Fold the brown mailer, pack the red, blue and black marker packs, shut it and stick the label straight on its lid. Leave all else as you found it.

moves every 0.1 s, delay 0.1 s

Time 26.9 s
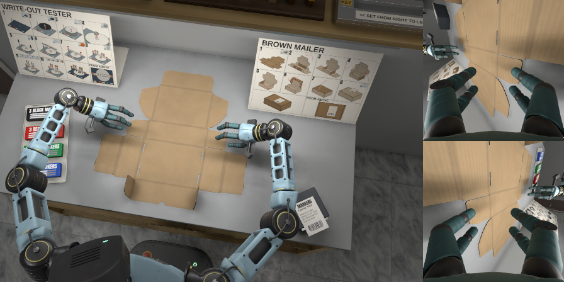C570 R511818369422561513440421510057t518463631i519537631m481537631r481463631e548779285 L416818386578561487439579510057t518537631i519464631m481464631r481537631e354780319

R497525500 L502523499
R493516500500500500500 L507516498
R489508500 L510508497
R488502500 L512502496
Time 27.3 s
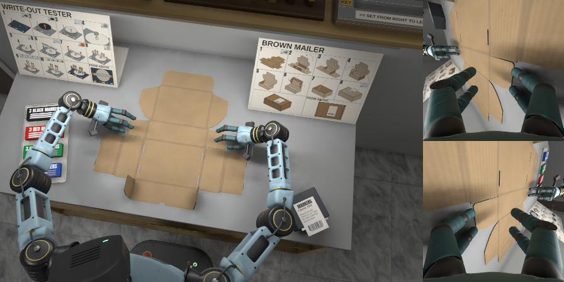C570 R509825370422562513439421510057t518463631i519537631m481537631r481463631e546782286 L418825386578561486439579511057t518537631i519464631m481464631r481537631e356783319

R488498500 L511498496
R490493500 L510493497
R490487501r500502500 L510487497
R489481501t500503501 L511481497
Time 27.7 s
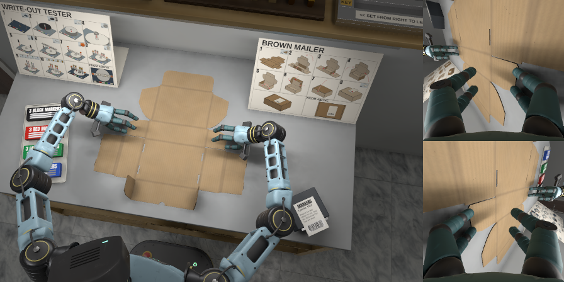C570 R507823370423563513438422511062t518458631i519537631m481537631r481458631e546781286 L420823385577563487438578511062t518541631i519464631m481464631r481541631e355782319

R487475501t500506501r500506500 L513475497t500495500r500495500
R483473501t500509501r500509501 L516473495t500492500r500492500
R478473501t500511500r500511500 L521473494t501490500r500490500
R473477503t500512500r500512500 L526476494t501488500r500488500
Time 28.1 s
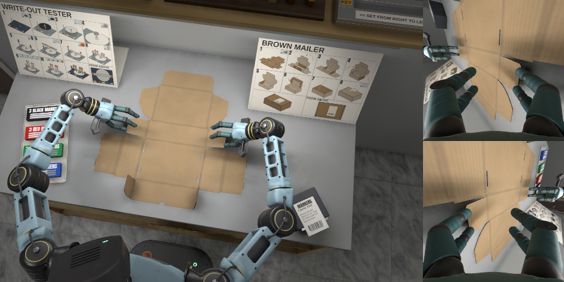C570 R505815371424564513437423511064t518456631i519537631m481537631r481457631e547778287 L422815385576564487437577511064t518543631i519464631m481464631r481543631e355779319

R468481503t500513500r500513500 L531481493t501488500r500488500
R464489504t500511500r500511500 L535488492t501489500r500489500
R463496505t500506501r500506501 L536496492
R465502505500500505500t501498502r500498502 L535501493498500495500t500502501r500502501
